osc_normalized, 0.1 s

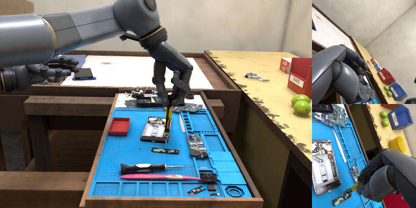R 751 -167 115, -15 -29 -95, 98 5 -18, 3, tips 17 35 123, 24 57 125, 6 54 124, -14 43 56. L 549 23 159, 89 -45 -2, -45 -89 -5, 43, tips 17 -17 124, 26 -76 125, 6 -76 125, -13 -40 67. Camera 451 -746 353, 39 85 -36, 91 -40 3

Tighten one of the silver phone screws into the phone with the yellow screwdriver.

[0.000, 0.000, 0.000, 0.000, 0.000, 0.000, 1.00, 0.000, 0.000, 0.000, 0.000, 0.000, 0.000, 0.000, 0.000, 0.000, 0.000, 0.000, 0.000, 0.000, 0.000, 0.000, 0.000, 0.000, 0.000, 0.11, 0.000, 0.000, 0.000, 0.000, 0.000, 0.000, 0.000, 0.000, 0.000, 0.000, 0.000, 0.000]
